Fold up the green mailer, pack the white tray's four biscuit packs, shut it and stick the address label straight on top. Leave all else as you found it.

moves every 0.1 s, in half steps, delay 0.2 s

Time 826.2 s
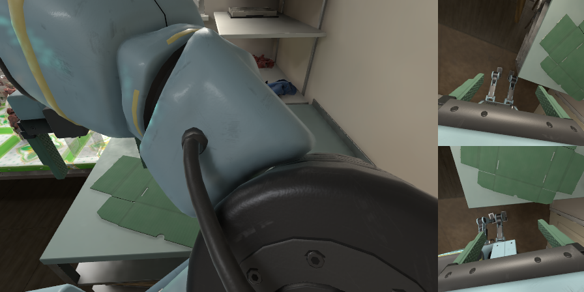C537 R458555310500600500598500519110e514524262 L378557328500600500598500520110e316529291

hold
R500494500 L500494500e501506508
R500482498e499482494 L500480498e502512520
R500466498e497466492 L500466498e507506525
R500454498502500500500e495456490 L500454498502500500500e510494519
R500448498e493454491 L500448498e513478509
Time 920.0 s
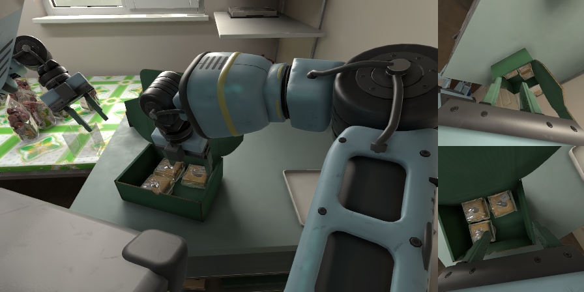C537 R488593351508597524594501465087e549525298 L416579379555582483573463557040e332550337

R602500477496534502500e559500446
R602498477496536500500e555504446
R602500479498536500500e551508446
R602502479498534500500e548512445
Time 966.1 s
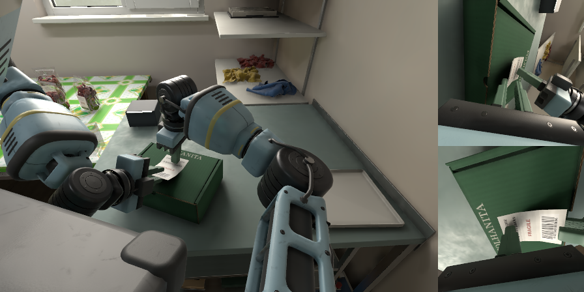C537 R469604369484598507464501407000e532567315 L462597351531554578520416550016e393531350

L492486479
L494490485
L497494494
hold
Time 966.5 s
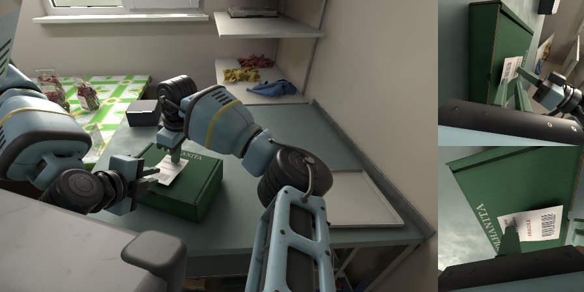C537 R469604369484598507464501407000e532567315 L461594346531554578520416550016e393529349

hold
hold
hold
hold
L500502504
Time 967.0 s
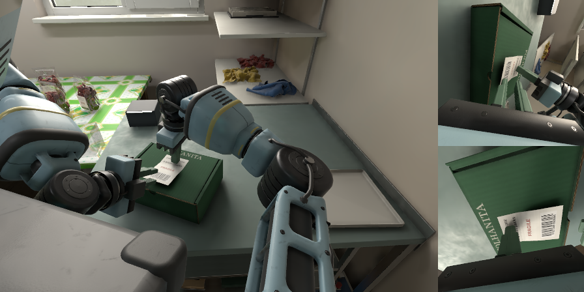C537 R469604369484598507464501407000e532567315 L460593346531554578520416550016e393529349

hold
hold
hold
R500494500498502500528 L477480508485500506540
R500472498 L452460517471500513540
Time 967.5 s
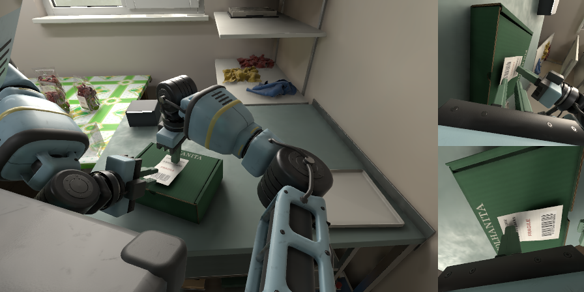C537 R469604369484598507464501407000e532567315 L460594346531554578520416550016e393529349

R498468498500500500500 L438460527469500513540e371472481
R497486492 L437474533469500513530e377490479
R491500475 L440482541467500514500e387504476
R483504456 L442484544467500514500
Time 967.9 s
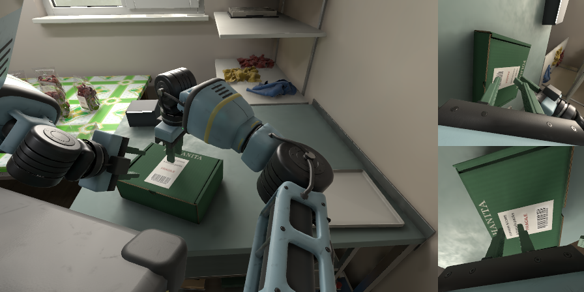C537 R468599369484598506463500407028e532565315 L448586351525573564527431568059e367524346

R478502446 L445486548469500511500
R478504448 L447488552469500511500
R486516465 L456492561467500514500
R494526485 L467494570469500513500
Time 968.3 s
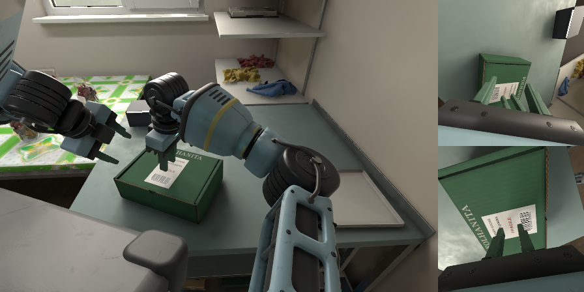C537 R464600358484598507463501407028e535567314 L436583362518588544532453582060e349528341

R500526496 L474494577475500513500e505504506
R500522500 L476496575483500510500
R500522500 L485498546490500505500
R500528500
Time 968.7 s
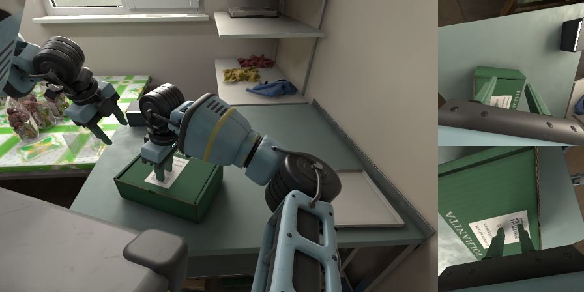C537 R464604356484598507463501407028e536569313 L429581378510596525535473590060e350530342

L500500504
R500530500
hold
hold
hold
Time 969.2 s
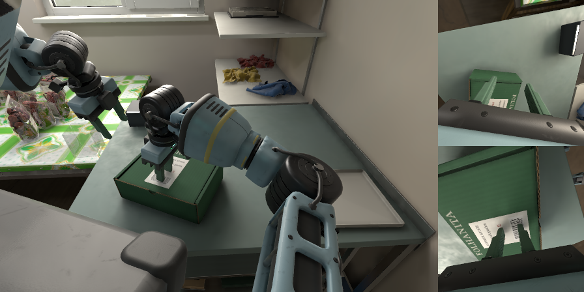C537 R464604356484598508463502407028e536569313 L428581379509597524535474590060e350530342

L499476492
L498460480
L499492470
L498534464
L497532476
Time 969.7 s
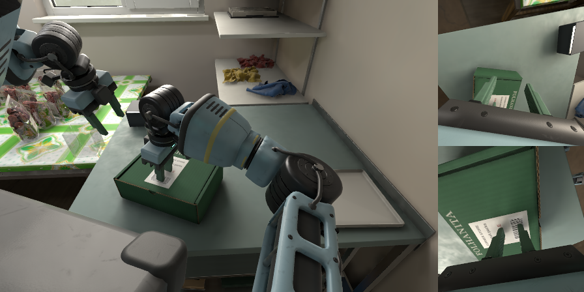C537 R464604356484598508463502407028e536569313 L428577375509597524535474590060e349529341

L499512494
hold
hold
hold
hold
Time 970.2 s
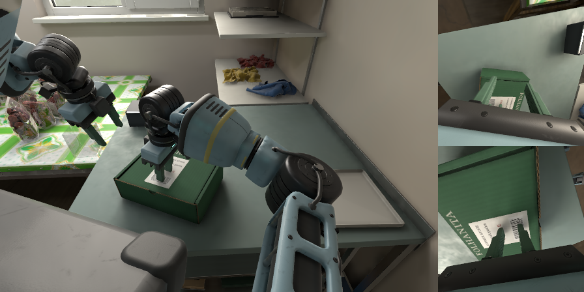C537 R464604356484598508463502407028e536569313 L428581371509597524535474590060e348530341

L498502504
hold
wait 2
R510492497496500500532
R521456492 L500502504
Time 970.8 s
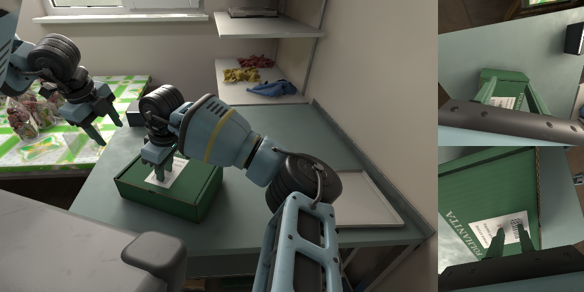C537 R464604356484598508463502407028e536569313 L427581372509597524535474590060e348530341

R543434485
R564442475
R577456472e563474467
R581464471e570460458
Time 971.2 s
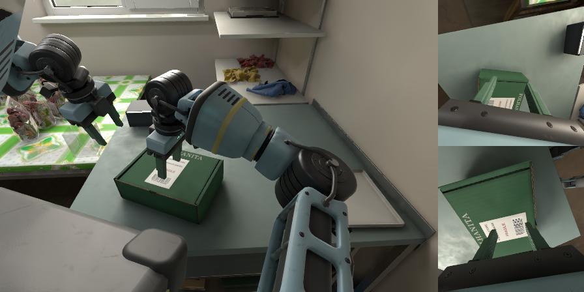C537 R473593353484598507463500407060e543564310 L427581372509597524535474590060e348530341

R581468471e569466452
R581470471e563482451
R581470471e555484452
R576472474e553472448
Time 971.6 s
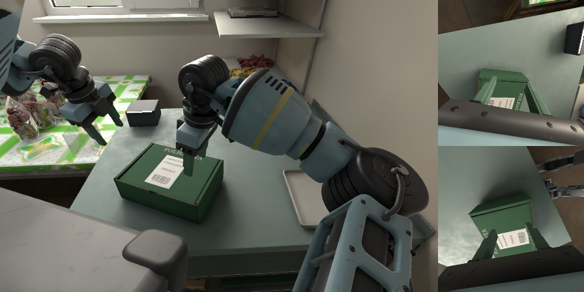C537 R491586347484598507463501407060e558558300 L427581372509597524535474590060e348530341

R546482483e531472467
hold
hold
R498500502
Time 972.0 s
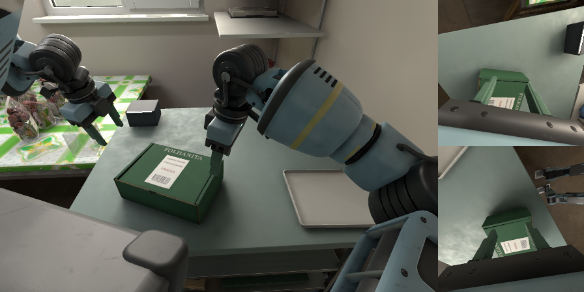C537 R502582343484598507463500407060e566554293 L428581372509597524535474590060e348530341

hold
hold
hold
hold
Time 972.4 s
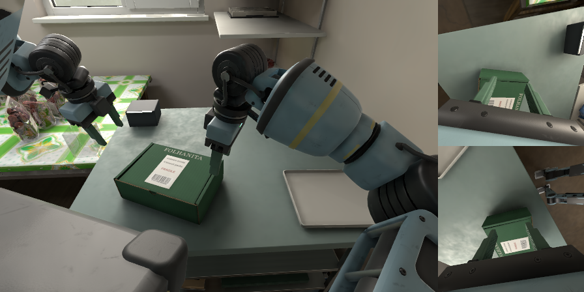C537 R501581343484598507463500407060e566553293 L428581372509597524535474590060e348530341

hold
hold
hold
hold
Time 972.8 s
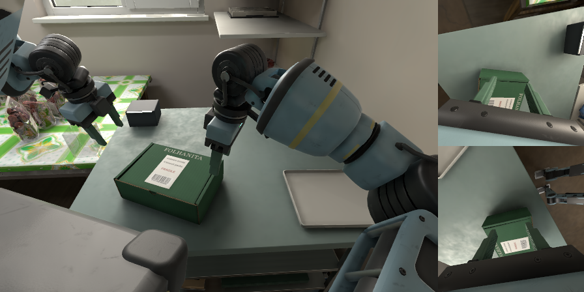C537 R501581343484598507463500407060e566553293 L428581372509597524535474590060e348530341

hold
hold
hold
hold
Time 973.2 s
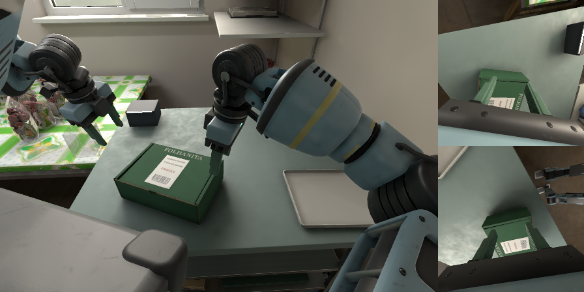C537 R501581343484598507463500407060e566553293 L428581372509597524535474590060e348530341

done
